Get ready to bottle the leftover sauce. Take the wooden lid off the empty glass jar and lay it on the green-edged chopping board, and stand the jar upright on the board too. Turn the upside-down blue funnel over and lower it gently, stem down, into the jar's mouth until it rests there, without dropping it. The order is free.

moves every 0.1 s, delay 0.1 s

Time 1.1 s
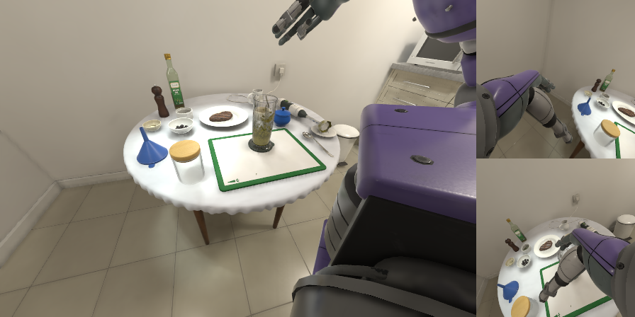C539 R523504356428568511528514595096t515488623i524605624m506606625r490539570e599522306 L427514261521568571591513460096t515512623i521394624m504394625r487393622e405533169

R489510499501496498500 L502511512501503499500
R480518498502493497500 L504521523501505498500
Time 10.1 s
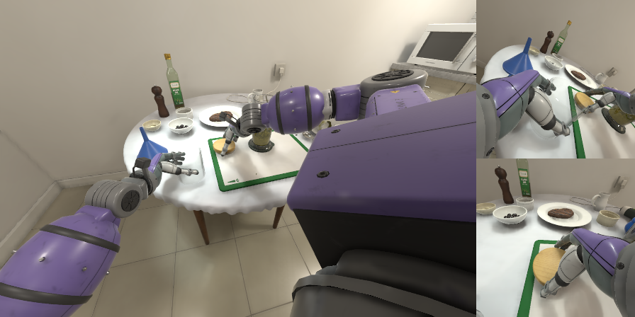C539 R488594383454589502504500600094t515492624i524602625m506601625r490542556e576530331 L460587346571547553560500420085t515502625i521399626m504404626r487406622e432575227

Rr500498506
Rr500500505
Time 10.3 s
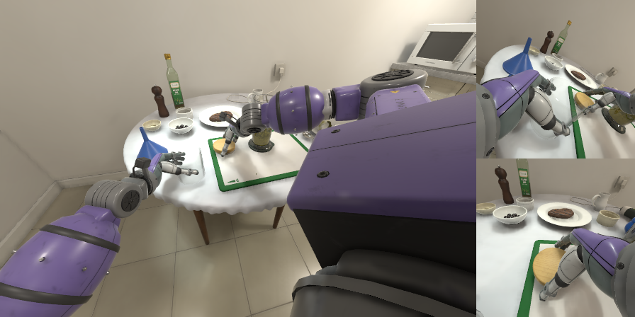C539 R488594383454589502504500600096t515489623i524605625m506606625r490540561e576530331 L460587346571547553560500420085t515502625i521399626m504404626r487406622e432575227

hold
Rr500500502
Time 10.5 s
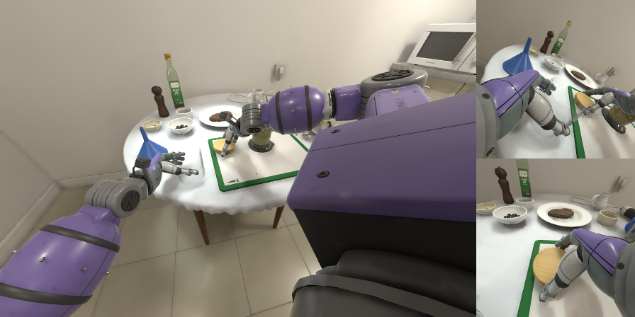C539 R488594383454589502504500600096t515488623i524606624m506606625r490540564e576530331 L460587346571547553560500420085t515502625i521399626m504404626r487406622e432575227

Rr500500501
Rr500500501
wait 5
L500499500
L500491500e496493501
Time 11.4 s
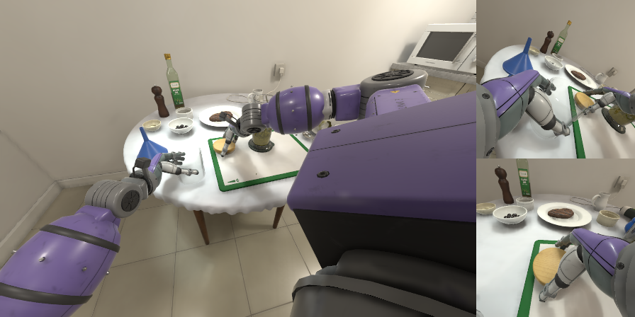C539 R488594383454589502504500600096t515488623i524606624m506606625r490540566e576530331 L460587346571547553560500420085t515502625i521399626m504404626r487406622e432575227

L501481500e490485502
L511474500500501500500e488478505
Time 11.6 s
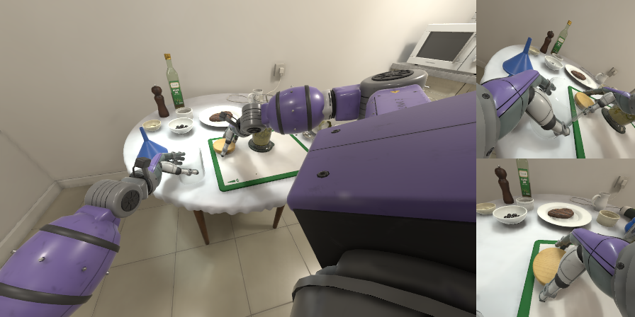C539 R488594383454589502504500600096t515488623i524606624m506606625r490540566e576530330 L460586346571547553560500420085t515501625i521399626m504404626r487405621e431574227

L525474500500503500500e491476508
R500492500 L541481501500505500500e496477512
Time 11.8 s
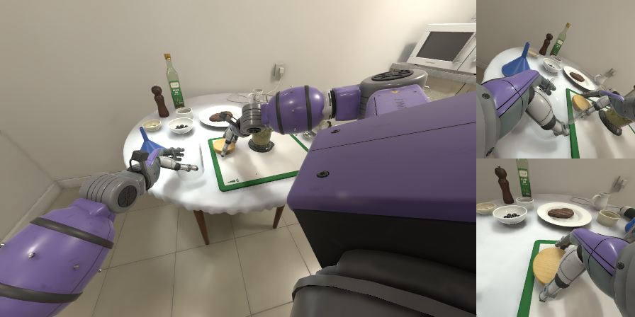C539 R488594383454589502504500600096t515488623i524606624m506606625r490540566e576530331 L462581346571547553560500420085t514501625i521399626m504404626r487405621e429570228

R500482500 L551490500500507500500e501479515
R500471500 L555497499500507500500e505480518
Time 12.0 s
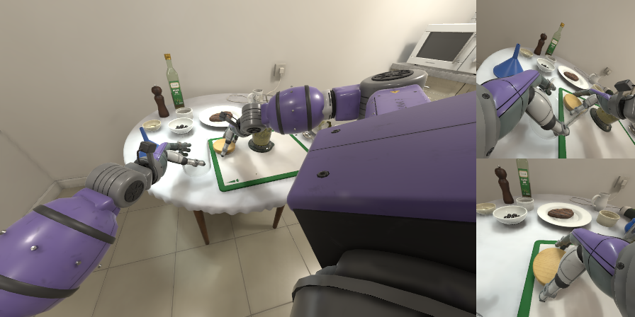C539 R488593383454589502504500600096t515488623i524606624m506606625r490540566e576530330 L470577347572547551557500418085t514501625i521399626m504404626r487405621e428565230

R499464499t500504502i500498501m500498500 L555497500500507500500i499512503e509483519
R487464497500501500500t500505502i500499500m500499500 L548504500500506500500e513495516
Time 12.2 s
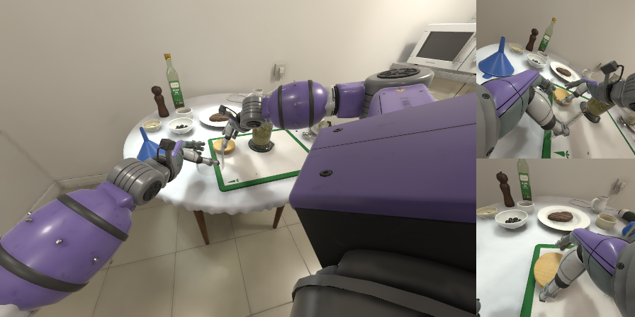C539 R488588383454589502504500600096t515488623i524606624m506606625r490540566e577529330 L481576346575547547553500415085t514501625i521399626m504404626r487405621e429561234

R471468495500503501500t500511503i499497501m500497501r500500499 L537512500500505500500e515506511
R456477493500504502500t500505501i500496501m500497500r500500501 L520517500500503500500e511511504
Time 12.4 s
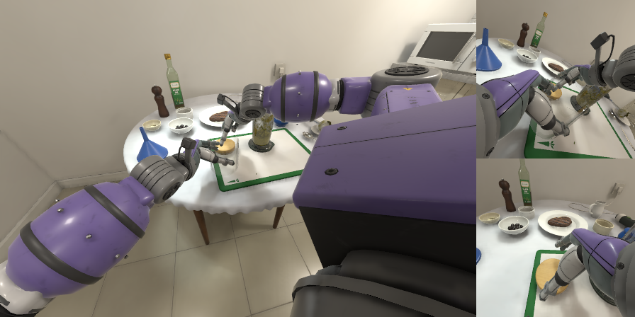C539 R486580383454589503505500600096t515491624i524604625m506605625r490540566e577528330 L492576346577547544549500413085t514501625i520398626m504404626r487405621e431559238

R449484493500504502500t500505500i500491501m500494500r500500501 L507517499e507511500
R446487492500504502500t500506499i500488500m500490499 L501514499e503509498
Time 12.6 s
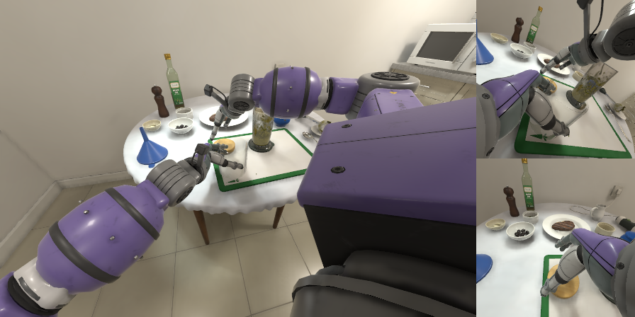C539 R478575382453588504508500600091t515497626i524603625m506603626r490540566e571532334 L497580346578547542547500412085t514501625i520398626m504404626r487405621e434562239

R446488491500504502500t500507499i500490500m500489500 L499511500e502506499
R446489491501505502500t500509499i500491499m500488500r500500499 L499506500e501503500
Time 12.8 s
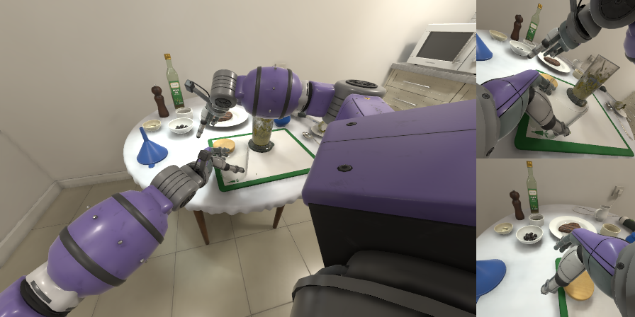C539 R466572380452588505511500599081t515500625i524594626m506598625r490540567e561537338 L497583346578547542547500412085t514501625i520398626m504404626r487405621e435564238

R445487492501505502500t500503500i500499500m500498500 Le500501500
R444487491501505502500i500501500m500499500
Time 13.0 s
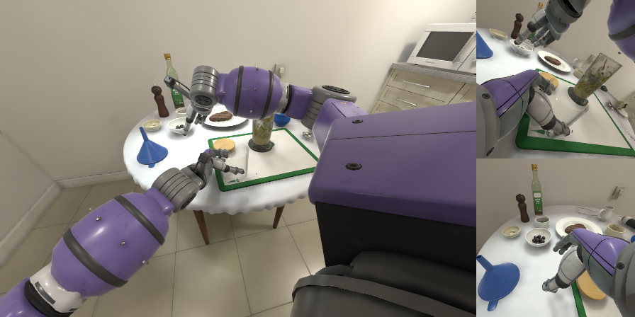C539 R456569379451587507514500599069t515505624i524588626m506590625r490540566e550540341 L497584346578547542547500412085t515502625i520398626m504404626r487405621e435565238

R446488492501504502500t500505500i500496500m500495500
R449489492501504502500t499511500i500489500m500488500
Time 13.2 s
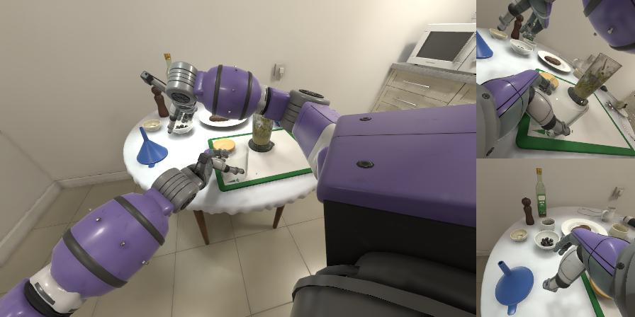C539 R444567377450586509517500598069t516506625i524589626m506590625r490540566e537543343 L497584346578547542547500412085t516501625i520398626m504404626r487405621e435565238

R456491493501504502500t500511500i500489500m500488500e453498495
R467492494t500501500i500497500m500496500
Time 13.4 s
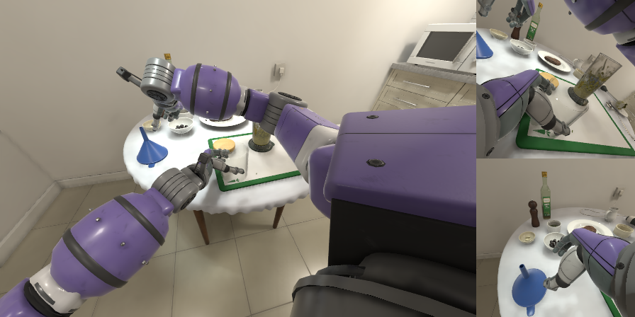C539 R433564376450586510520500598057t515511625i524583626m506584625r490540566e526544342 L497584346578547542547500412085t516501625i520398626m504404626r487405621e435565238

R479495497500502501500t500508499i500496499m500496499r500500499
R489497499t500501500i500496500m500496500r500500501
